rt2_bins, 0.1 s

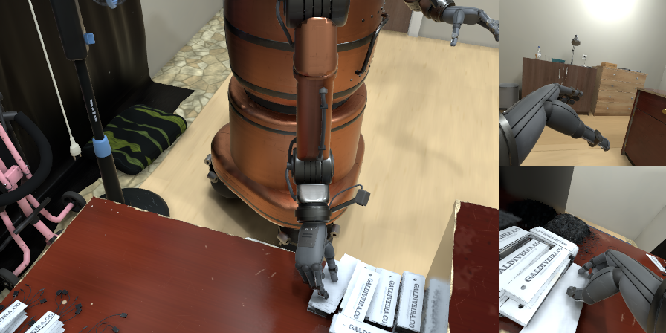R 238 -632 40, 46 -12 -88, -18 -98 4, 18, tips 13 18 104, 13 60 105, 5 37 62, -9 34 56. L 420 39 237, 33 -86 -39, -92 -21 -32, 81, tips 13 10 103, 18 -89 104, 3 -89 105, -11 -90 102. Camera 280 -1160 767, -26 71 -66, 94 34 0

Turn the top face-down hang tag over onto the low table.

0 128 128 128 128 128 128 199 128 128 128 128 128 128 128 128 128 128 128 128 128 128 128 128 128 128 0 128 128 128 128 128 128 128 128 128 128 128 128
